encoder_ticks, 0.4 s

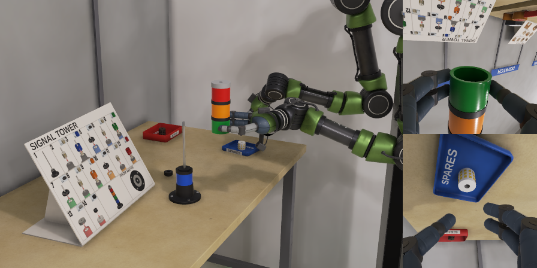R joints 9 -24 128 -45 -79 -71, 408 -359 90, 56 -16 -81, 27 96 0, 37, tips 0 -28 146, 12 26 147, -12 26 147. L joints -28 -15 122 -84 -73 -18, 545 174 275, 100 7 0, -7 100 0, 43, tips 0 29 144, 12 -30 146, -12 -30 146. Torso joints 599. Base. Camera 714 1618 744, -7 -94 -32, -100 8 -1
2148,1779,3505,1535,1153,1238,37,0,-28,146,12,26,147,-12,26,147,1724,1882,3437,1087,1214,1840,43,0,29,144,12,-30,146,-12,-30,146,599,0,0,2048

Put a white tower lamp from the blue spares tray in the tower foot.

2143,1766,3496,1533,1165,1256,37,0,-27,145,12,26,147,-12,26,147,1724,1882,3437,1087,1214,1840,28,0,5,136,12,-8,139,-12,-8,139,599,0,0,2048
